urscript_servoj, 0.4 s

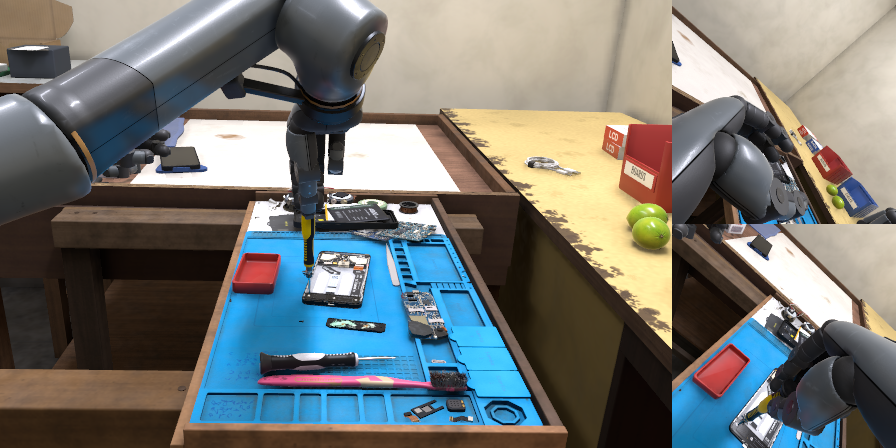R joints 57 32 -22 70 77 -83 -42, 695 -133 128, 3 6 -100, 32 94 7, 4, tips 17 35 123, 24 56 125, 6 54 125, -14 43 56. L joints 121 14 -127 114 -145 100 60, 550 23 160, 89 -45 -2, -45 -89 -5, 43, tips 17 -17 124, 26 -76 125, 6 -76 125, -13 -40 67. Torso joints 497. Camera 451 -746 353, 39 85 -36, 91 -40 3
servoj([0.9895, 0.5616, -0.3833, 1.2254, 1.3435, -1.4543, -0.7301]) # right
rq_move(245) # right
set_thumb([0.017, 0.035, 0.123]) # right
set_index([0.024, 0.056, 0.125]) # right
set_middle([0.006, 0.054, 0.125]) # right
set_ring([-0.014, 0.043, 0.056]) # right
servoj([2.1148, 0.2520, -2.2157, 1.9865, -2.5343, 1.7509, 1.0448]) # left
rq_move(141) # left
set_thumb([0.017, -0.017, 0.124]) # left
set_index([0.026, -0.076, 0.125]) # left
set_middle([0.006, -0.076, 0.125]) # left
set_ring([-0.013, -0.040, 0.067]) # left
set_torso([0.497])

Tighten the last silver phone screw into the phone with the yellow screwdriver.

servoj([1.2033, 0.4819, -0.4099, 0.8195, 1.4885, -1.6431, -1.1959]) # right
rq_move(255) # right
set_thumb([0.018, 0.045, 0.120]) # right
set_index([0.024, 0.048, 0.122]) # right
set_middle([0.006, 0.049, 0.122]) # right
servoj([2.1153, 0.2505, -2.2143, 1.9859, -2.5334, 1.7517, 1.0433]) # left
set_ring([-0.013, -0.040, 0.066]) # left
